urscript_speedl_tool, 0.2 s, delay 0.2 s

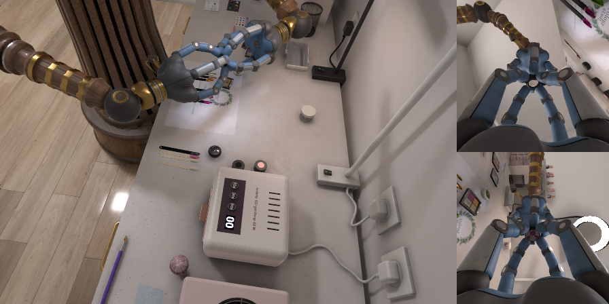R 11 532 635, 80 0 60, 42 -71 -56, 28, tips 0 -24 178, 24 -2 177, 2 23 178, -23 1 177. L 33 532 652, -79 1 -62, -5 100 7, 27, tips 0 23 178, 24 0 179, -1 -23 178, -23 0 179. Camera 1442, 6 84 54, 100 -7 0

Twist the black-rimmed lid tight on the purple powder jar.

speedl(in_tool([0.000, 0.000, 0.000, 0.00, 0.00, 0.00]), a=5) # right
rq_move(238) # right
set_thumb([0.000, 0.000, 0.000]) # right
set_index([0.000, 0.000, 0.000]) # right
set_middle([0.000, 0.000, 0.000]) # right
set_ring([0.000, 0.000, 0.000]) # right
speedl(in_tool([0.000, 0.002, 0.009, 0.00, -0.01, 0.05]), a=5) # left
rq_move(239) # left
set_thumb([0.000, 0.000, 0.000]) # left
set_index([0.000, 0.000, 0.000]) # left
set_middle([0.000, 0.000, 0.000]) # left
set_ring([0.000, 0.000, 0.000]) # left
